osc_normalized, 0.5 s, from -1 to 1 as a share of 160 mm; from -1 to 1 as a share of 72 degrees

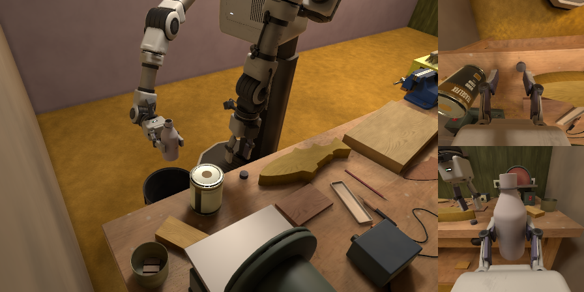R 650 129 889, 26 96 9, 97 -26 0, 48. L 546 303 886, 10 -2 -99, -91 39 -10, 49. Camera 1127 682 1483, -61 -48 -63, -65 76 5

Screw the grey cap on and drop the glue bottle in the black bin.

[0.000, 0.000, 0.000, 0.000, 0.000, 0.000, 0.17, -0.074, 0.104, -0.078, 0.008, 0.069, 0.147, -0.02]
